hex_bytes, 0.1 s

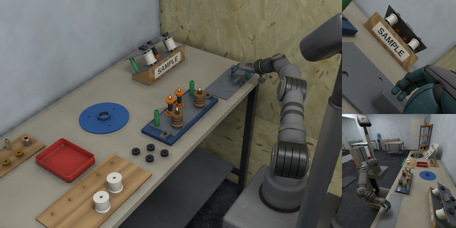R 273 987 1532, -32 92 22, -75 -39 54, 32, tips 13 16 104, 20 61 105, 5 61 105. Base. Camera 1012, -1 61 79, 100 2 0

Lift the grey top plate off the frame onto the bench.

84D8646FF8CD7E188D8D380180180C800800800800800800800800800
